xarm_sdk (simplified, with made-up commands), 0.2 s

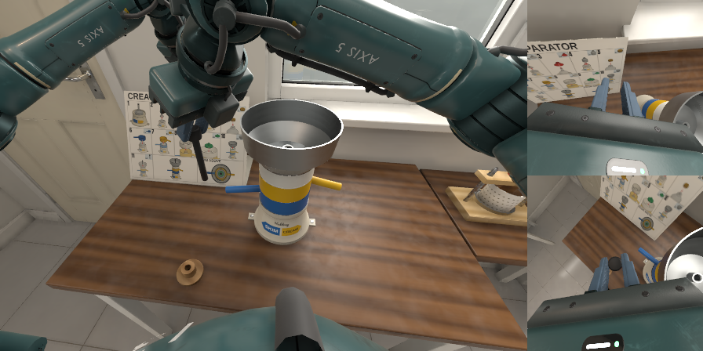R 395 155 360, 34 47 -82, 81 -59 0, 22. L 627 196 353, 54 -17 -82, -32 -95 -1, 22. Base. Camera 112 9 531, 73 9 -67, 12 -99 0
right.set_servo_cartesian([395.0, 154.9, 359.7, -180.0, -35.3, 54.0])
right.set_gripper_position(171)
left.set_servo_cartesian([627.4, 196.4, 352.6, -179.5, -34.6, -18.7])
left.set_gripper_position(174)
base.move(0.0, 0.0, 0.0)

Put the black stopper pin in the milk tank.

right.set_servo_cartesian([414.1, 136.1, 407.7, -180.0, -35.3, 52.0])
right.set_gripper_position(2)
left.set_servo_cartesian([626.8, 196.2, 352.6, -179.4, -34.8, -18.5])
